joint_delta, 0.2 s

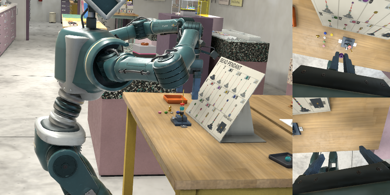R joints 116 78 -89 131 -67 107 -123, 297 -301 1054, 0 -1 -100, 0 -100 1, 110. L joints 104 18 -85 92 -76 98 -114, 431 21 1050, 0 0 -100, -17 -99 0, 15. Torso joints 358. Base. Camera -395 -1645 1383, 36 90 -23, 93 -36 6

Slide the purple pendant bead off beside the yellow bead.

R500501500500499500499500 L462556480545464475481495 B500500500
